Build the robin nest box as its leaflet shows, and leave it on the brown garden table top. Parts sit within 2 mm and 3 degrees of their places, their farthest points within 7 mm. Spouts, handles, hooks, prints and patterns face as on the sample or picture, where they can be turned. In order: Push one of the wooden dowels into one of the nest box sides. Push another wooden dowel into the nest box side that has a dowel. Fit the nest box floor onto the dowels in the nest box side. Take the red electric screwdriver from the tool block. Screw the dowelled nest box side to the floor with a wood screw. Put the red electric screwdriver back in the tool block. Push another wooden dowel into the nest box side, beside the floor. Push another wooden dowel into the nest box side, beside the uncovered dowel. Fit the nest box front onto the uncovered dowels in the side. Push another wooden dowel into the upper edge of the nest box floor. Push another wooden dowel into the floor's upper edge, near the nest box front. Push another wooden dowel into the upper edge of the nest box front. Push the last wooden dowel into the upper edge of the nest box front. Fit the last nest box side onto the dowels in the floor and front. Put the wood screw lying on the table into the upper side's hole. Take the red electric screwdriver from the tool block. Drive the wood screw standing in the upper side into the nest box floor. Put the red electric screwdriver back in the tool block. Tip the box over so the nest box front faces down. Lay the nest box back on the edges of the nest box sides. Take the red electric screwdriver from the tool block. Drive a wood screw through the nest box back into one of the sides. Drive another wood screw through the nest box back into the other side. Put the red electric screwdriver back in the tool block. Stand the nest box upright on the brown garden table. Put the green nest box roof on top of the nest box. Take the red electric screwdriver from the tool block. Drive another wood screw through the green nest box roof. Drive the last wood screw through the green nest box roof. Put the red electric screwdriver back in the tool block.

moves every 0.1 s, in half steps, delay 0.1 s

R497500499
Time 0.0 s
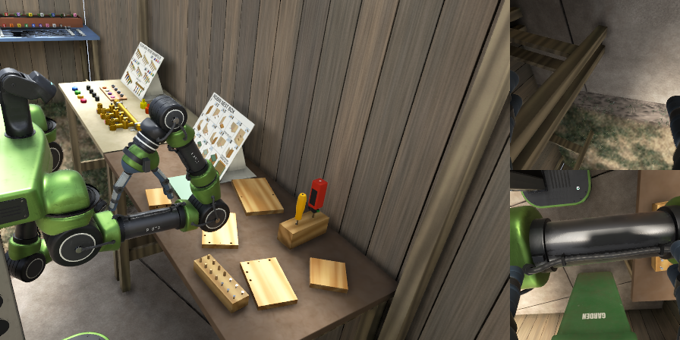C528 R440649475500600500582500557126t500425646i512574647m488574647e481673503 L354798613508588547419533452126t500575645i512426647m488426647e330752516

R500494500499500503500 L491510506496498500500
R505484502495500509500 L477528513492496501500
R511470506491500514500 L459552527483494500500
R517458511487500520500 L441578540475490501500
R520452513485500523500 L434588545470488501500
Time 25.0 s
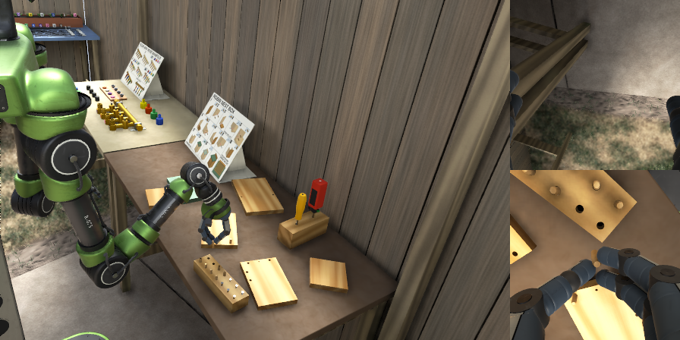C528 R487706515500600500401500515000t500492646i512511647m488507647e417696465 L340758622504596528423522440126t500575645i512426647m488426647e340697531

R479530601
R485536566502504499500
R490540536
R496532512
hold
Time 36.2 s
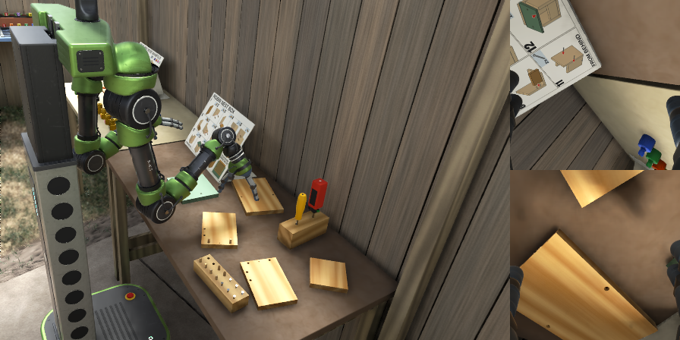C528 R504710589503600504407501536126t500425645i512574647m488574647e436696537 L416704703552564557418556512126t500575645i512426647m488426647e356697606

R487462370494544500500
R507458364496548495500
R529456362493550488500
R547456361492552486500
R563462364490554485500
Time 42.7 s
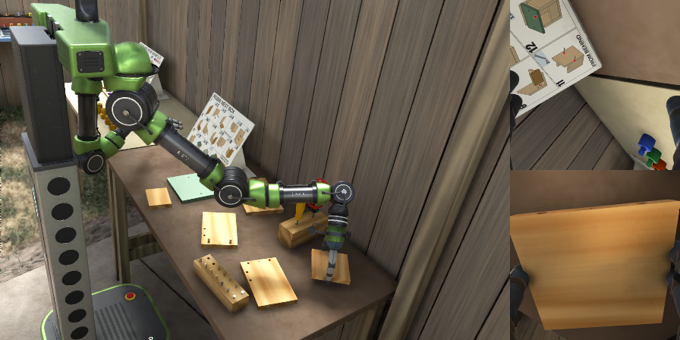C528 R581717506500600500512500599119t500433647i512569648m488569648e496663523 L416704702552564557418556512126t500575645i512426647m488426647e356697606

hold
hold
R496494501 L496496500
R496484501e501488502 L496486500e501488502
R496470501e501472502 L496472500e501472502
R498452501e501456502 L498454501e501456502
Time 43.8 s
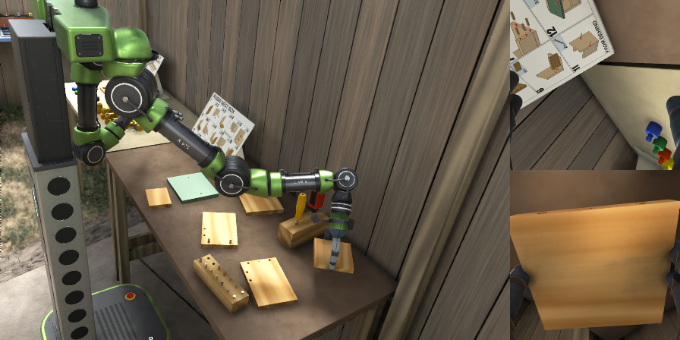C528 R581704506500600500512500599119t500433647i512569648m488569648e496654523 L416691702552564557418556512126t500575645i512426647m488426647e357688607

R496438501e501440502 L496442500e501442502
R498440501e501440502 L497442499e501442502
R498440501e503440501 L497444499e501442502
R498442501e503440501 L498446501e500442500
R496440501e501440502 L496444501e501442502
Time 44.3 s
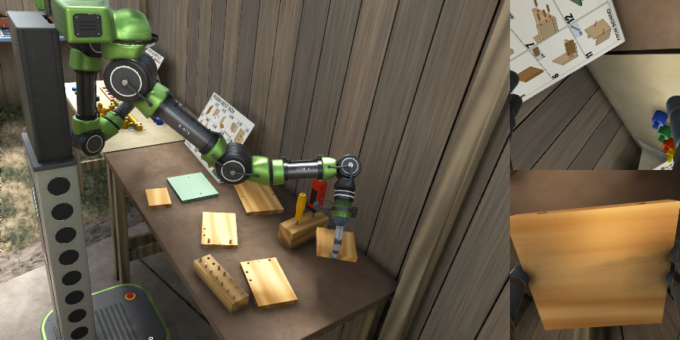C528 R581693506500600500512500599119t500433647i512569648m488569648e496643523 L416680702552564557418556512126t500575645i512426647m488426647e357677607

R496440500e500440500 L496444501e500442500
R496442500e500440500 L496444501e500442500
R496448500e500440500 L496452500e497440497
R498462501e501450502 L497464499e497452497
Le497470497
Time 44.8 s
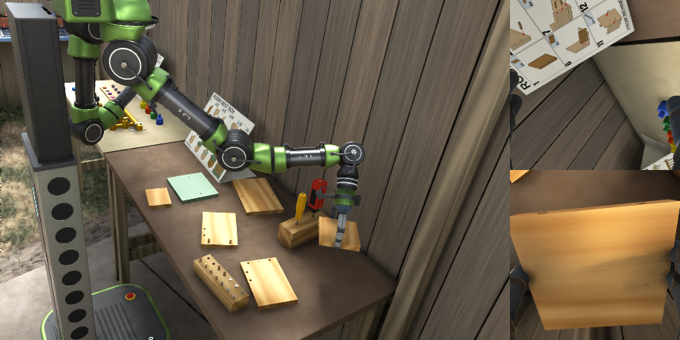C528 R581683506500600500512500599119t500433647i512569648m488569648e496632523 L416670702552564557418556512126t500575645i512426647m488426647e357666606

R498488501 L498490501
hold
hold
hold
Rt500533503i500470504m500470504
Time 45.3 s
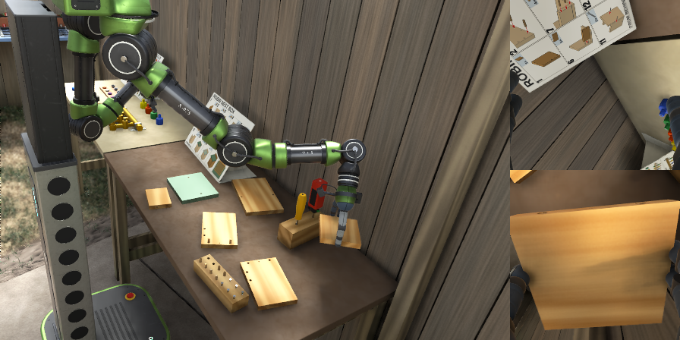C528 R581681506500600500512500599119t500433647i512569648m488569648e497628523 L416669702552564557418555512126t500575645i512426647m488426647e356662606

hold
R489500504498498501500
R474508515493492505500
R451520528485482512500
R422530541478472520500
R398534551471466524500
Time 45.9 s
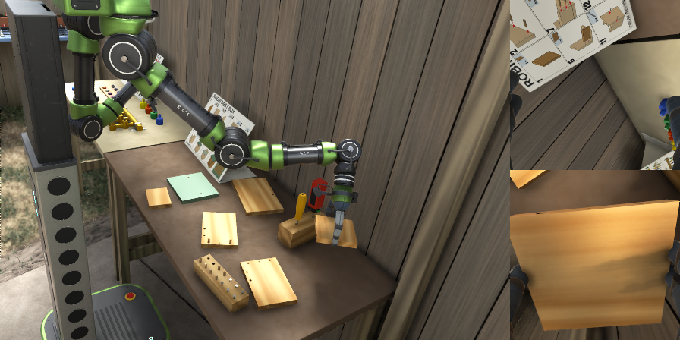C528 R577683508497600496507504600119t500432646i512568648m488568648e494630525 L416668702552564557418555512126t500575645i512426647m488426647e356662606

R377534555467464530500
R366530553463462532500
R359522547462464534500
R355516540462464534500
R352506534462466534500
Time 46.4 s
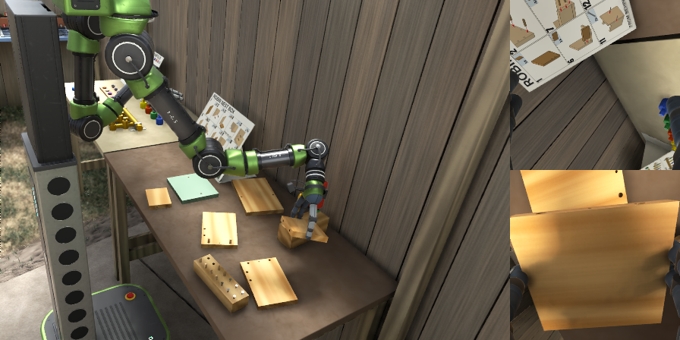C528 R553689517482594471480526595119t500432646i512568648m488568648e477645533 L416669702552564557418556512126t500575645i512426647m488426647e356662606

R350500529460468535500
R351492524458468536500
R353486519457468538500
R357482518456468541500
R367482518455466544500
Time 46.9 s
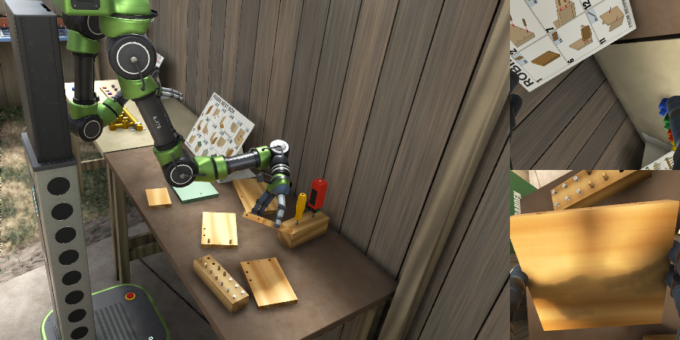C528 R525689521472576442453542577119t500432646i512568648m488568648e454657535 L416669702552564557418556512126t500575645i512426647m488426647e356662606

R386488521454466546500
R409496525456464547500
R431508532460462550500
R449520535464460551500
R460530539467458552500
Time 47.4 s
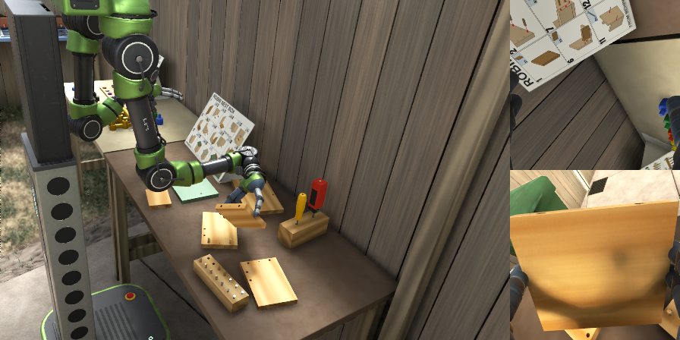C528 R505687525471546416424542549119t500432646i512568648m488568648e437661532 L416669702552564557418556512126t500575645i512426647m488426647e356662606

R464534540468458551500t500534504i500472504m500471504
R462536539470456550500
R460534535470456548500
R453532529467456547500
R451530523467458543500
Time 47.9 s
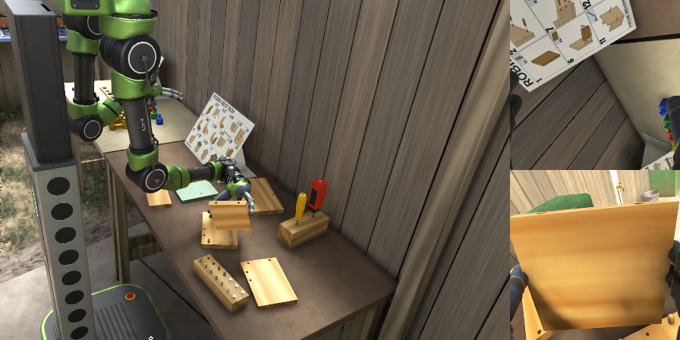C528 R499693532488519403403520516119t500432646i512568648m488568648e431662530 L416669702552564557418556512126t500575645i512426647m488426647e356662606

R454532514469462536500
R462536508476470527500
R475544503485482517500
R487542501
hold
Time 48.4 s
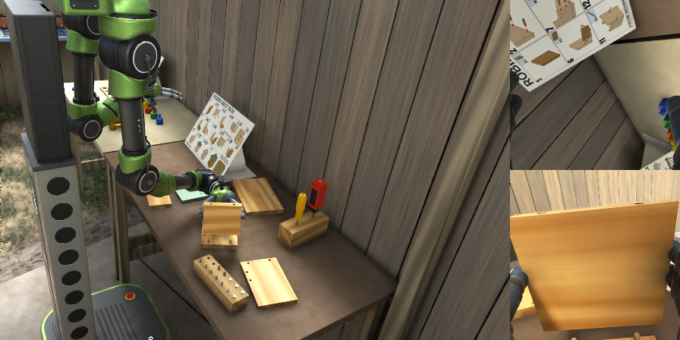C528 R492700534507500400400501493119t500432646i512568648m488568648e425663525 L416669702552564557418556512126t500575645i512426647m488426647e356662606

R497516499
R497506497500500500500
hold
hold
R499498498
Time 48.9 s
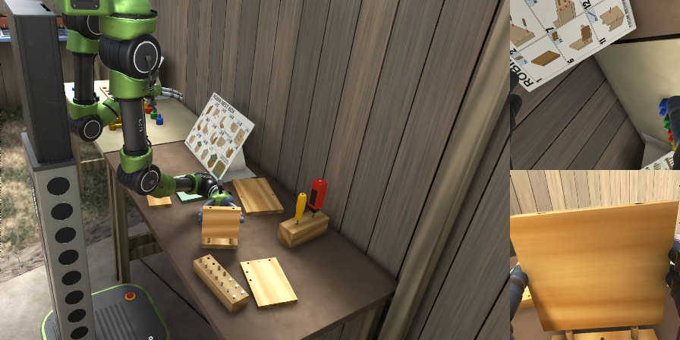C528 R491703534508500400400500492119t500432646i512568648m488568648e426663526 L416669702552564557418556512126t500575645i512426647m488426647e356662606

hold
hold
R501500497
R501500497
hold
hold
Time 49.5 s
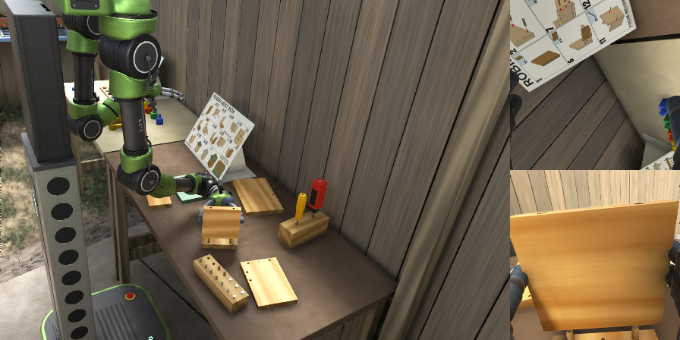C528 R492703534507500400400500493119t500432646i512568648m488568648e426663526 L416669702552564557418556512126t500575645i512426647m488426647e356662606

R498504501
R499510503
R500514504
R499516503
R499516503
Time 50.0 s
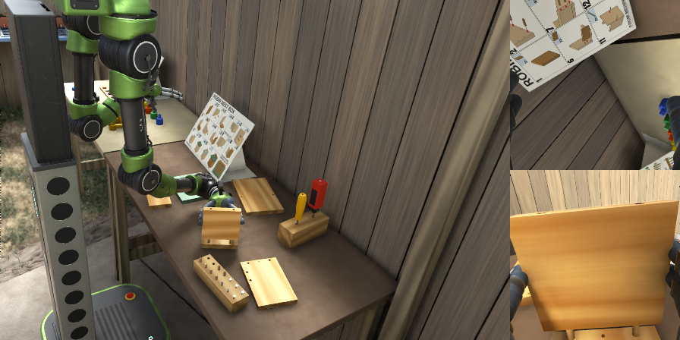C528 R492704535508499400400500492119t500432646i512568648m488568648e426663527 L416669702552564557418556512126t500575645i512426647m488426647e356662606

R497516499
R499516498
R499516498
R499514498
hold
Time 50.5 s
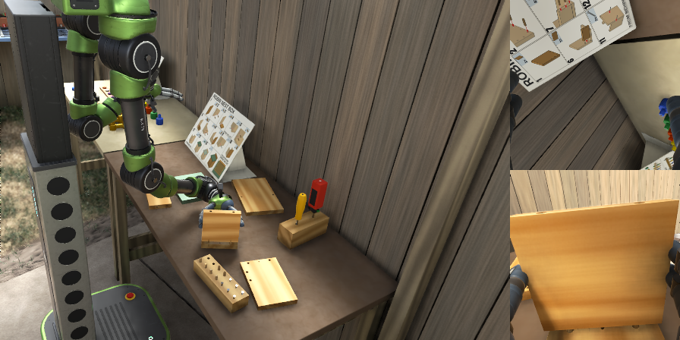C528 R492707535507499400400500493119t500432646i512568648m488568648e428662529 L416669702552564557418556512126t500575645i512426647m488426647e356662606

hold
hold
hold
R499500498
R499500498500500500500
hold
R499500498
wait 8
Rt500528504i500478504m500477504
Rt500510503i500492502m500491502
Rt500499500i500501500m500501500
Rt500498500i500502500m500502500
Rt500498501
Rt500499501m500500501
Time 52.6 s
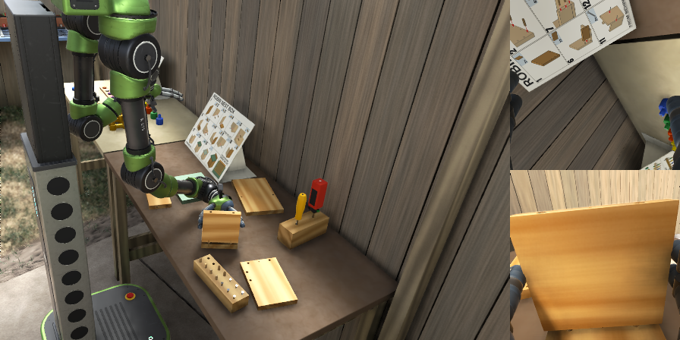C528 R492708535508499400400500492125t500429646i512571647m488571647e428662530 L416669702552564557418556512126t500575645i512426647m488426647e356662606

hold
Ri500499501
hold
Rm500498501
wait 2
R497500514
R495500532m500498500
R496498555m500498500
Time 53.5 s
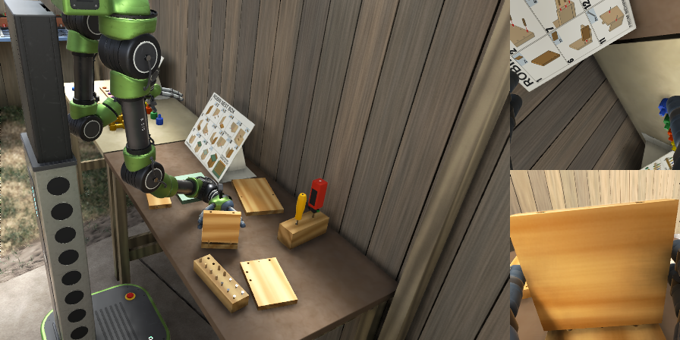C528 R492708535507499400400500493126t500428647i512571648m488571648e428662530 L416669702552564557418556512126t500575645i512426647m488426647e356662606

R495496569
R497496557t500498499i500501499m500502499
Ri500502499m500504499
R496498512t500497499i500503499
hold
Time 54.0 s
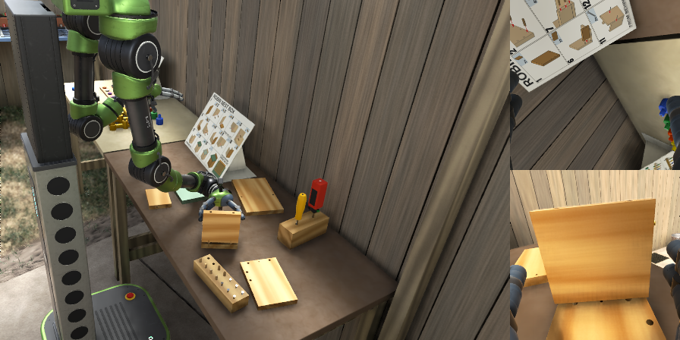C528 R491707546508499400400500492126t500427646i512571648m488571648e432661538 L416669702552564557418556512126t500575645i512426647m488426647e356662606

Rm500501499
hold
R502498499503500501500t500504500i500496500m500497500
R513490506510506498500t500512500i500488500m500488500
R527476513519512495500t500512500
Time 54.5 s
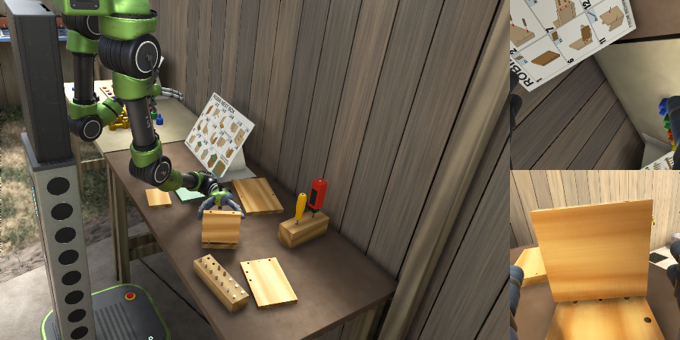C528 R491707546507499400400500493126t500426646i512572647m488572647e432661538 L416669702552564557418556512126t500575645i512426647m488426647e356662606

R544452524533522485500t500511499i500490499m500490499
R552430529543530479500t500511499i500490499m500490499
R554404533551532471500t500511500i500489500m500489500
R547388533554534468500t500512500i500488500m500488500
R540384531558532467500t500512500i500488500m500488500
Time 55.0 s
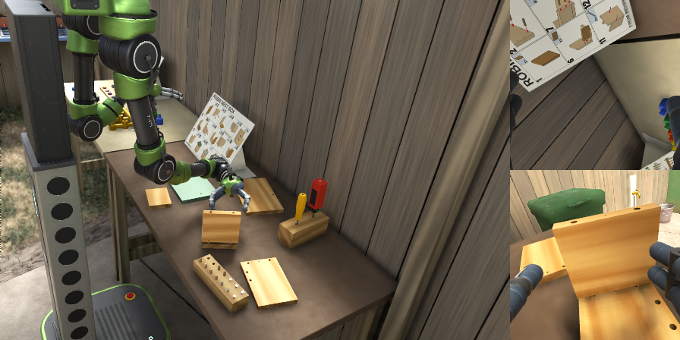C528 R498699551495520402401509507091t500445645i512554647m488554646e436660541 L416669702552564557418556512126t500575645i512426647m488426647e356662606

R540390531560532466500t500512500i500488500m500488500
R554406533560530468500t500506500i500494500m500494500
R571426534561528470500t500509500i500494500m500493500
R600446536561526470500t500503500i500497500m500497500
R620460537560524472500t500505500i500496500m500496500
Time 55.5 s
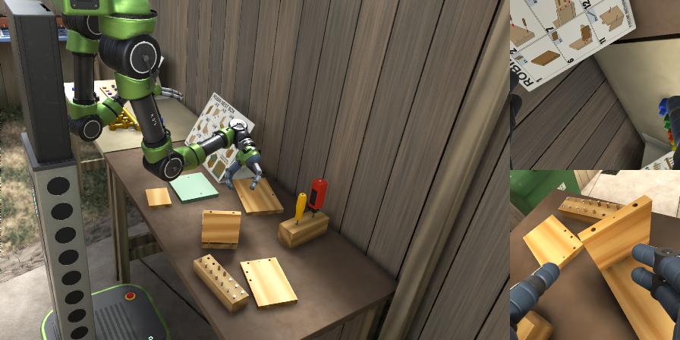C528 R507680558484559421408521534062t500460646i512540647m488540647e442658544 L416669702552564557418556512126t500575645i512426647m488426647e356662606

R637468532559522475500t500517496i500486498m500486498
R644472527555522476500t500504500i500497500m500497500
R647472518553522477500t500496500i500501500m500502500
R648470511551522478500t500491502m500505501
R647466502549522477500
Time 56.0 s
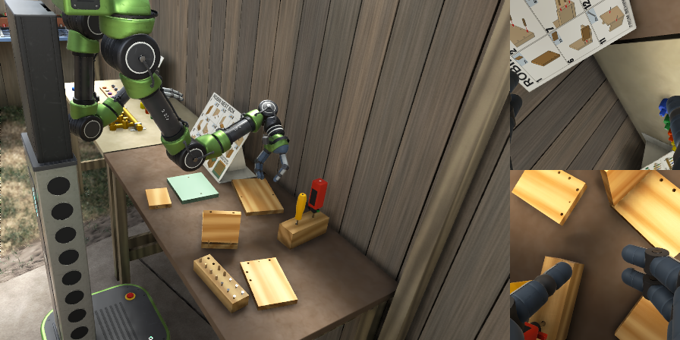C528 R532675566485586451419517555047t500468645i512533646m488533646e460651551 L416669702552564557418556512126t500575645i512426647m488426647e356662606

R647464496549522477500
R646458488547524477500
R641456481547524477500
R626458476541522479500
R605466476534520482500
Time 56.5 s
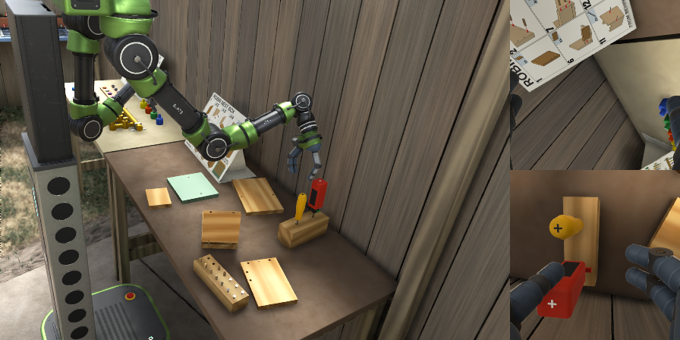C528 R561668567493598483430507571054t500463646i512535646m488535647e479639551 L416669702552564557418556512126t500575645i512426647m488426647e356662606

R571490483525514488500
R541512488
R515520494507504495500
hold
hold
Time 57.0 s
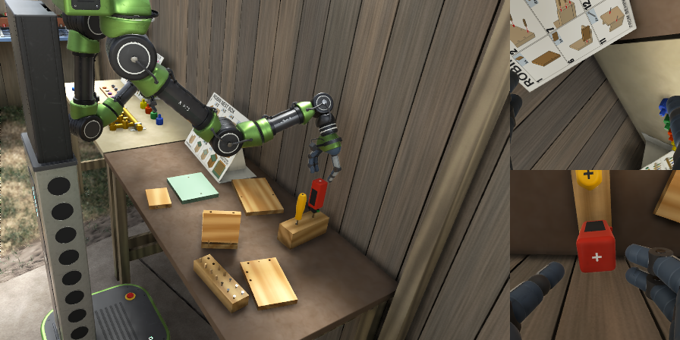C528 R576667565499600500437499578054t500463646i512535646m488535647e487633548 L416668702552564557418556512126t500575645i512426647m488426647e356662606

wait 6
R496498500
hold
hold
hold
R496516501
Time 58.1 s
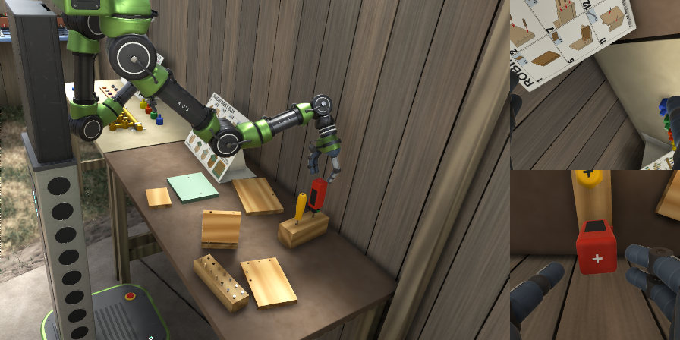C528 R576668565500600500438500578054t500463646i512535646m488535647e487634548 L416668702552564557418556512126t500575645i512426647m488426647e356662606

R495536504
R495560504
R497578503
R496588501
R497592499
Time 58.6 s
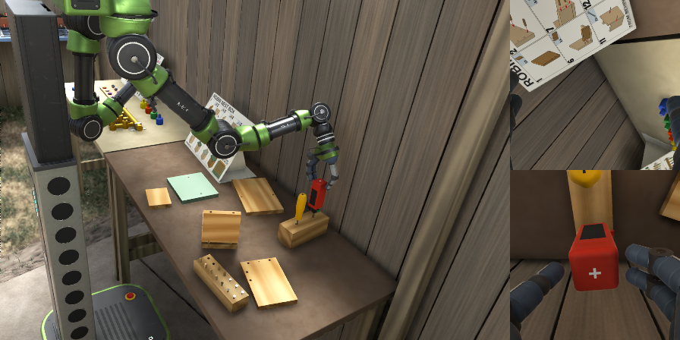C528 R575677565500600500438500578054t500463646i512535646m488535647e485635548 L416669702552564557418556512126t500575645i512426647m488426647e356662606

R497584499
R497574499
R497560499
R497546499
R497534499
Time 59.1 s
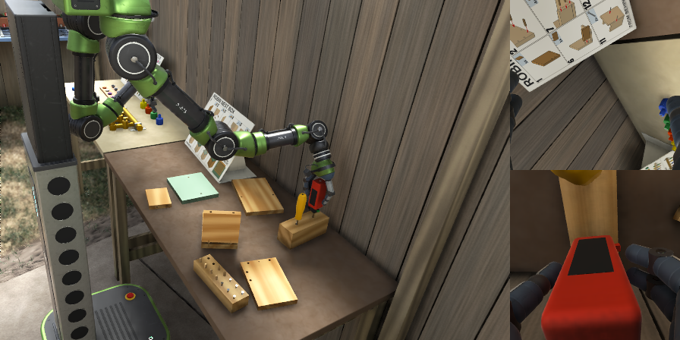C528 R575692565500600500438500578054t500463646i512535646m488535647e484637547 L416668702552564557418556512126t500575645i512426647m488426647e356662606

R497524499
R497514499
hold
hold
hold
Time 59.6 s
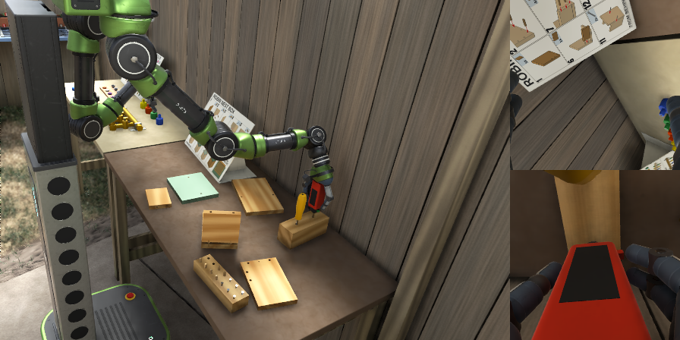C528 R575696565500600500438500578054t500463646i512535646m488535647e484637547 L416669702552564557418556512126t500575645i512426647m488426647e356662606

hold
Rt500509500i500492500m500491500
Rt500512500i500488500m500488500
Rt500508500i500492501m500493500
Rt500511497i500492499m500492498
Rt500527488i500481493m500480493
Rt500540478i500470487m500469487
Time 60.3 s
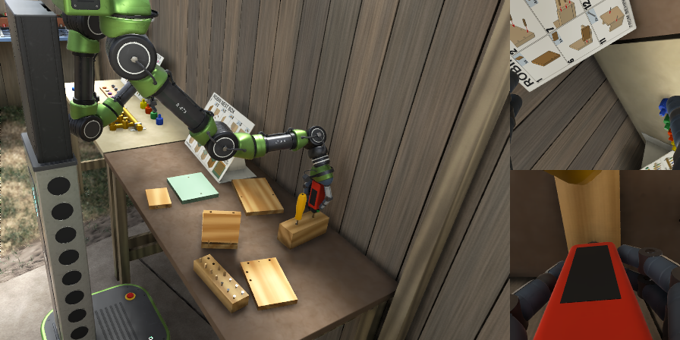C528 R575696565500600500438500578038t500471646i512527647m488527647e484637547 L416668702552564557418556512126t500575645i512426647m488426647e356662606

Rt500537480m500470488
Rt500538480i500469487m500468487
Rt500538480i500468487
Rm500467487
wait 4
R496494501
hold
hold
hold
R496480500
R497464499
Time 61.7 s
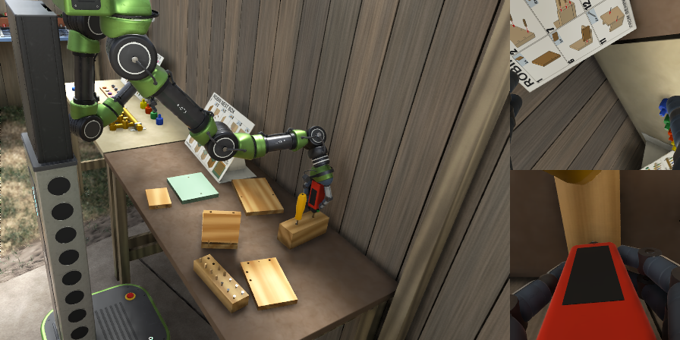C528 R575696565500600500438500578035t500474644i512526646m488526646e484637547 L416668702552564557418556512126t500575645i512426647m488426647e356662606

R497434499
R497408499
R494388500
R486378501499498498500
R461394505496496495500
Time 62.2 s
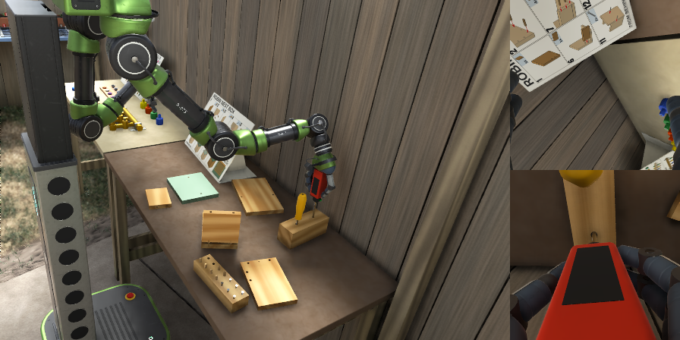C528 R575680565500600500438500578035t500474644i512526646m488526646e484637547 L416668702552564557418556512126t500575645i512426647m488426647e356662606

R429416506494494491500
R394440499497494488500
R368454487502494484500
R355464469509496484500
R352470451517496483500
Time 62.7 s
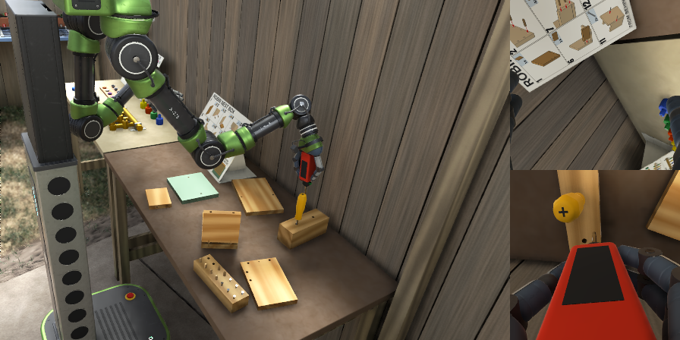C528 R557668564509600500435506576035t500474644i512526646m488526646e469648544 L416669702552564557418556512126t500575645i512426647m488426647e356662606

R357472432524498484500t500537481m500468487
R365476413529500486500
R377478396532504488500
R389482382531508490500
R406490371525512492500
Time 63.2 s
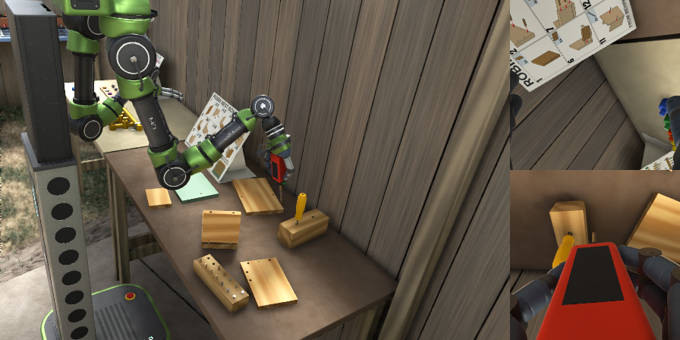C528 R535664550518597516435499576035t500474644i512526646m488526646e449659533 L416668702552564557418556512126t500575645i512426647m488426647e356662606

R421498364517516495500
R432508359509520501500
R441514356501522504500
R444522357495524509500
R446528358490524513500
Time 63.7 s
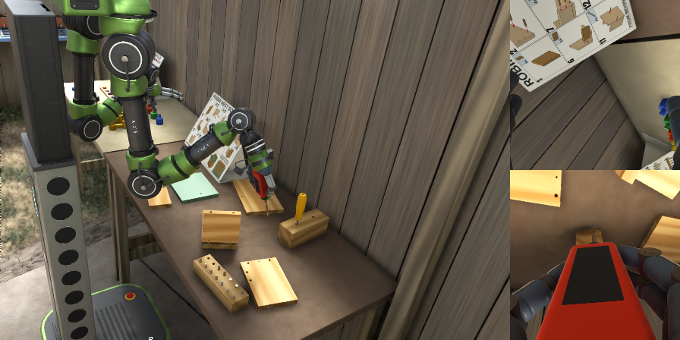C528 R522664524521595523444493582035t500474644i512526646m488526646e432662524 L416668702552564557418556512126t500575645i512426647m488426647e356662606

R444532359485524517500
R441536362481524523500
R434536365478524526500
R430536371478524530500
R435540388479520528500
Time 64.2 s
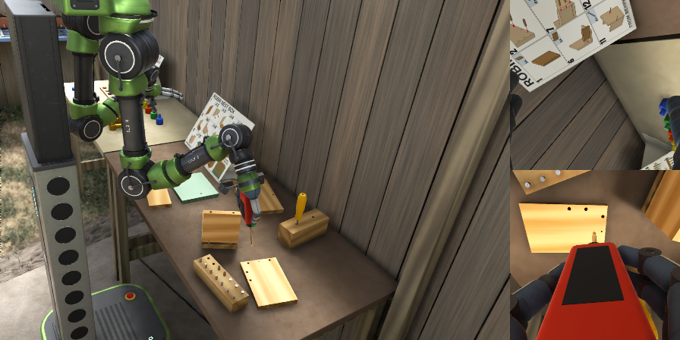C528 R511671497512599511458495591035t500474644i512526646m488526646e427663522 L416668702552564557418556512126t500575645i512426647m488426647e356662606

R444544412482516524500
R461550444488510518500
R478548470
R489536487
hold
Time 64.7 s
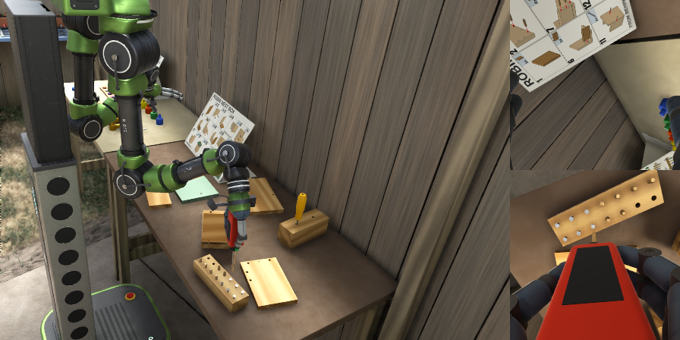C528 R503680483500600501467499594035t500474644i512526646m488526646e424663523 L416668702552564557418556512126t500575645i512426647m488426647e356662606

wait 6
R498498501
hold
hold
R497502499
R497508499
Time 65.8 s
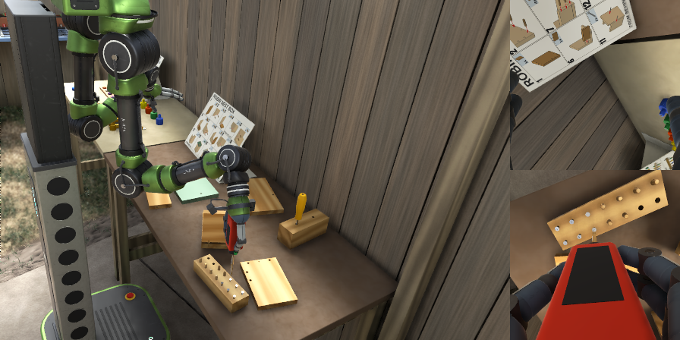C528 R503683483500600500467500594035t500474644i512526646m488526646e423663523 L416668702552564557418556512126t500575645i512426647m488426647e356662606

R497512497
R497514497502500499500
R497514499
R497514499t500537482i500468486
R497512499
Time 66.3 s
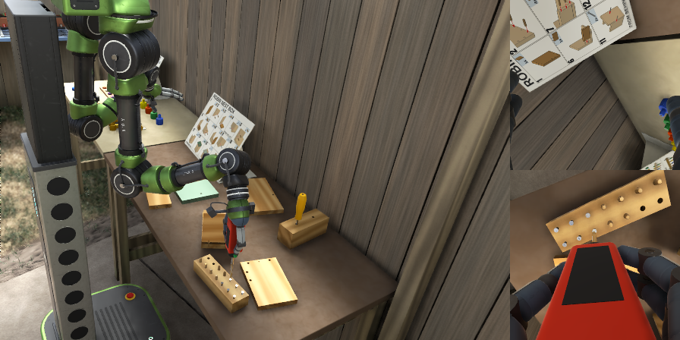C528 R503685482500600501467499594035t500474644i512526646m488526646e422663524 L416668702552564557418556512126t500575645i512426647m488426647e356662606

R497512499
hold
hold
R497502499
R497494499
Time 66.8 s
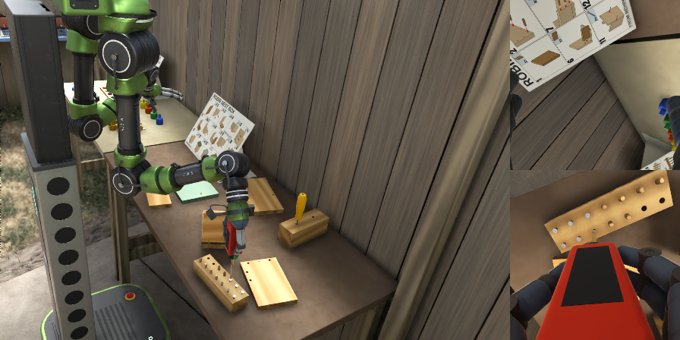C528 R503687482500600501467499594035t500474644i512526646m488526646e421663524 L416669702552564557418556512126t500575645i512426647m488426647e356662606

R497486499
R497478499
R498464501
R498454501
R498444501
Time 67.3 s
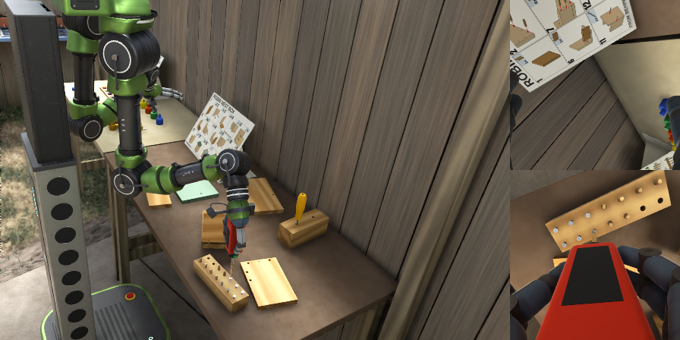C528 R503685482500600501467499594035t500474645i512526646m488526646e422663524 L416668702552564557418556512126t500575645i512426647m488426647e356662606

R497442499
R496454500
hold
hold
hold
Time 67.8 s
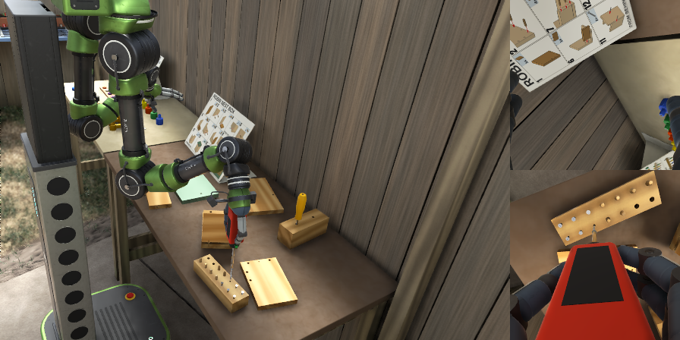C528 R503676482500600501467499594035t500474645i512526646m488526646e426663522 L416668702552564557418556512126t500575645i512426647m488426647e356662606

hold
R498496501
R498494501 L499500496t500496500i500504500m500504500
R498484501 L509508484494498496500t500488500i500512500m500512500
R497474499 L523518465490498491500t500488500i500512500m500512500
R497468499 L542532438482494486500t500489500i500511500m500511500
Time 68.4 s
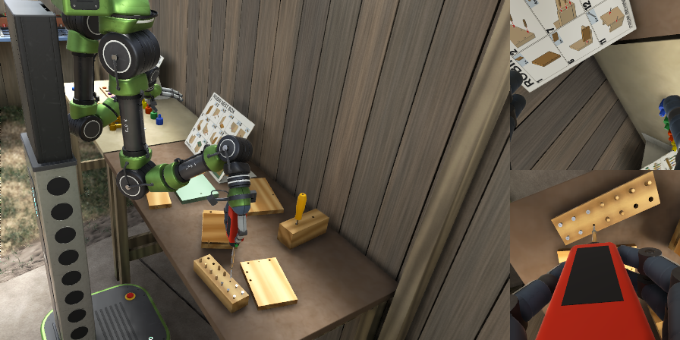C528 R503675482500600501467499594035t500474645i512526646m488526646e427663522 L416669702552564557418556512121t500570646i512432647m488432647e356662606

R497470499 L556542413474492482500t500489500i500511500m500511500
R497476499 L563546393468490478500t500489500i500511500m500511500
L565548382465486477500t500489500i500511500m500511500
L562544374464484480500t500489500i500511500m500511500
L560542369462482480500t500489500i500511500m500511500
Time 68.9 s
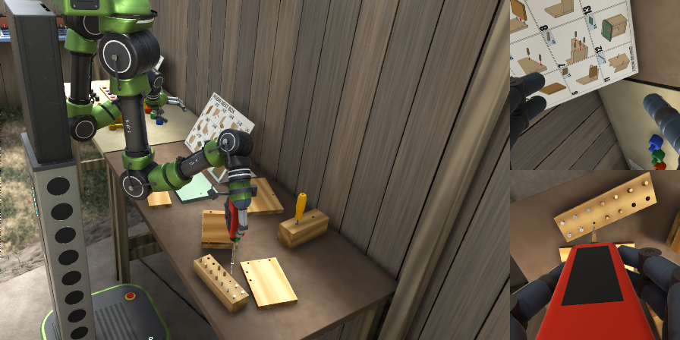C528 R503670482500600501467499594035t500474645i512526646m488526646e429663521 L427676686556566550425566498085t500552646i512450647m488450647e351661604

L560534367461480483500t500489500i500511500m500511500
L560528367460476481500t500489500i500512500m500512500
L561520364461474483500t500488500i500512500m500512500
L561516364463470482500i500508500m500508500
L559510361462470485500t500488497i500509498m500509498
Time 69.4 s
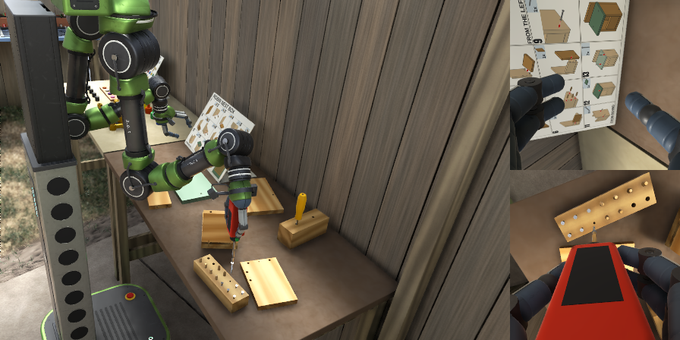C528 R503670482500600501467499594035t500474645i512526646m488526646e429663521 L440683661558570542436571471051t500535646i512467647m488467647e346661607

L557506360461468487500t500496500i500504500m500504500
Ri500467485m500468486 L553502357460466492500t500489497i500509498m500509498
L551500355460466496500t500477492i500519495m500519495
L545498353460466501500t500502501i500500501m500500501
L543496352461466505500i500494502m500494502
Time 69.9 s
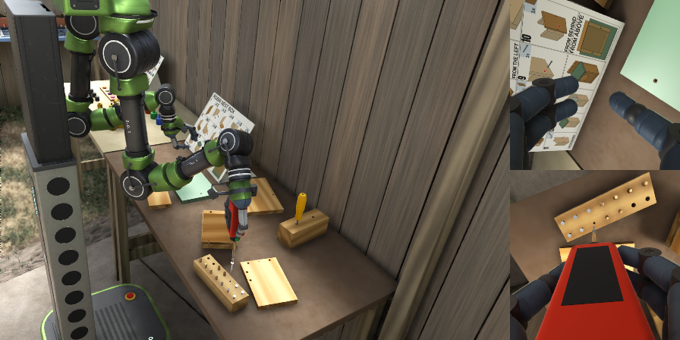C528 R503670482500600501467499594035t500474645i512526646m488526646e429663521 L452685635555575538451565442019t500517642i512481645m488481645e350662614

L543494352462468508500
L544492354465468509500
L546490355465470509500
L549488356465470509500i500499500m500499500
L553488357466470511500
